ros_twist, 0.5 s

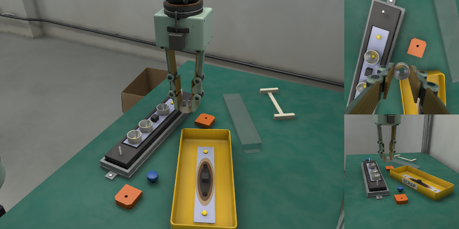R 409 -567 107, -1 -1 -100, 15 -99 1, 35. Camera -242 -914 578, 70 42 -57, 49 -87 -4

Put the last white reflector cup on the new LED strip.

twist: {linear: {x: 0.102, y: 0.138, z: -0.019}, angular: {x: 0.01, y: 0.00, z: -0.29}}
gripper: {position: 0.029}
